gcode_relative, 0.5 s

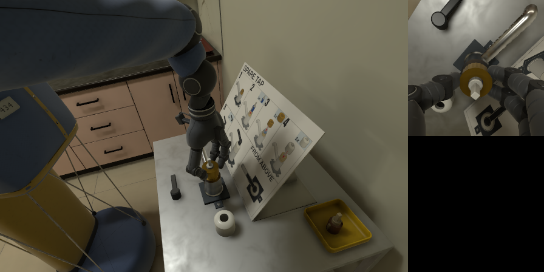R 726 -171 113, -1 0 -100, 61 79 -1, 35, tips 0 -32 176, 15 26 178, -15 26 178. Base. Camera 768 -581 561, -8 77 -63, 99 1 -12

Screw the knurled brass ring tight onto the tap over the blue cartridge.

G91 G1 X0.5 Y0.6 Z3.1 A0.0 B0.0 C0.0 S38.1
M100 (thumb) 0.0 -30.1 10.0
M100 (index) 0.0 23.5 7.9
M100 (middle) 0.0 23.7 7.9
